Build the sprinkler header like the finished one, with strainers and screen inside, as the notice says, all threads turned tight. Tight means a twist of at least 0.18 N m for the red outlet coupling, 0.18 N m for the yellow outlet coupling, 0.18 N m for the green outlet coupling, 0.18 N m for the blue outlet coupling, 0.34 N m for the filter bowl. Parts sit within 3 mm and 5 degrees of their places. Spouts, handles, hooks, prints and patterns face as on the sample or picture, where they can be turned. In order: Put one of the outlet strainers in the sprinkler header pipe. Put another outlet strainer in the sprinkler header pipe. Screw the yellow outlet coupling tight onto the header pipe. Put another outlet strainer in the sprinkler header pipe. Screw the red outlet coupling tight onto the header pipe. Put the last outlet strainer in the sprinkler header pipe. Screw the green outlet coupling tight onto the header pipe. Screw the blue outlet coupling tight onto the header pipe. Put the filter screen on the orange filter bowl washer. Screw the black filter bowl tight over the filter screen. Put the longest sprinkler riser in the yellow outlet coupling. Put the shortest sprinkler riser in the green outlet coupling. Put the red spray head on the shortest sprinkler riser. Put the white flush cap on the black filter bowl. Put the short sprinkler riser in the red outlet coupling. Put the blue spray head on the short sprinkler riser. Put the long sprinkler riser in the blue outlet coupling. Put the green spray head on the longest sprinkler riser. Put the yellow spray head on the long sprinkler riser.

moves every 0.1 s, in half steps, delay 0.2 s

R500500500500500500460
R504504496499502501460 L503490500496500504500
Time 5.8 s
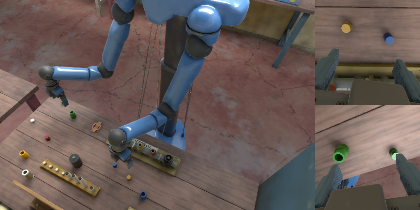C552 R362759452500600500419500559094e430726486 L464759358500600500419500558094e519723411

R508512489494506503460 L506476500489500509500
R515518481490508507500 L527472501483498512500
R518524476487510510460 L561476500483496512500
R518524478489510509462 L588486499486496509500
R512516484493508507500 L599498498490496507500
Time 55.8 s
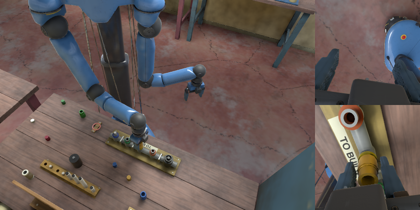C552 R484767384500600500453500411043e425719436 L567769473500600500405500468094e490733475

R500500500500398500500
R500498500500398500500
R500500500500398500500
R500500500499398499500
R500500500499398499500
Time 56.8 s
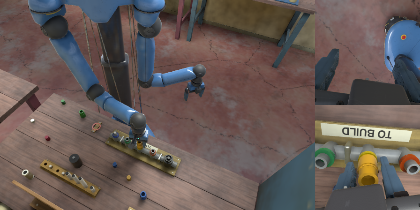C552 R484767384500600500600500492043e425719436 L567769473500600500405500468094e490733475

R500500500500404500500
R500500500500440500500
hold
hold
hold
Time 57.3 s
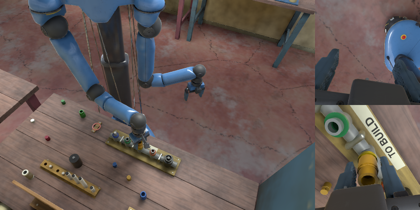C552 R484767384500600500578500562043e425719436 L567769473500600500405500468094e490733475

R500498500500500500460
R499498501500500500460
R500500500500500500460
R500500500
R500500500500500500467
hold
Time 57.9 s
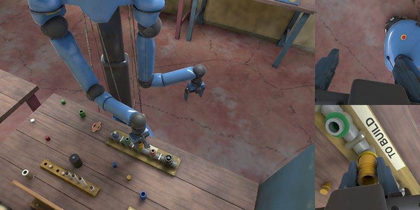C552 R484767385500600500578500562032e425719436 L567769473500600500405500468094e490733475

R500500500500524500500
R500500500500566500500
R500500500500592500500
R500500500500600500500
R500500500500602500500
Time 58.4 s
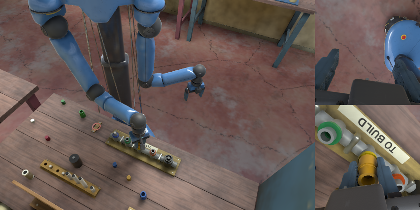C552 R484767385500600500594500534032e425719436 L567769473500600500405500468094e490733475

R500500500500602500500
R500500500500604500500
R500500500500602500500
R500500500500602500500
R500500500500602500500
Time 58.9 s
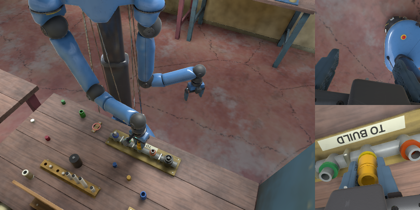C552 R484767385500600500580500440032e425719436 L567769473500600500405500468094e490733475

R500500500500602500500
R500500500500604500500
R500500500500604500500
R500500500500602500500
R500500500500602500500
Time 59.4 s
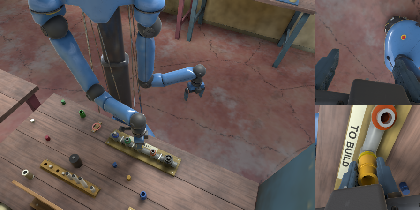C552 R484767384500600500494500400032e425719436 L567769473500600500405500468094e490733475

R500500500500602500500
R499500501500602500500
R499500501500602500500
R500500500500602500500
R500500500500602500500
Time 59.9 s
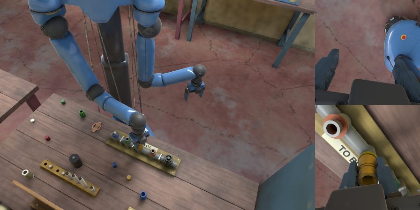C552 R484767384500600500414500450032e425719436 L567769473500600500405500468094e490733475

R500500500500602500500
R500500500500602500500
R500500500500602500500
R500500500500602500500
R500500500500604500500
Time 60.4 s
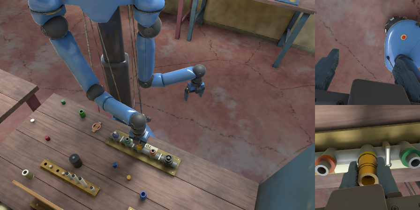C552 R484767384500600500410500544032e425719436 L567769473500600500405500468094e490733475

R500500500500604500500
R500500500500604500500
R500500500500604500500
R500500500500604500500
R500500500500606500500
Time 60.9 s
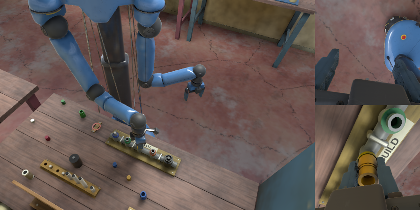C552 R484767384500600500486500599033e425719436 L567769473500600500405500468094e490733475

R500500500500582500500
R499500501500540500500
R499500501500514500500
hold
hold
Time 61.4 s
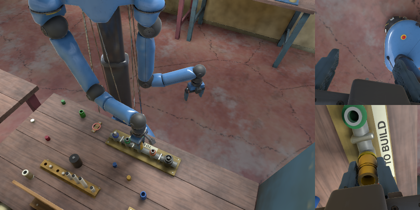C552 R484767384500600500549500587032e425719436 L567769473500600500405500468094e490733475

R500500500500502500511
hold
hold
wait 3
R500498500500478500500
R500498500500438500500
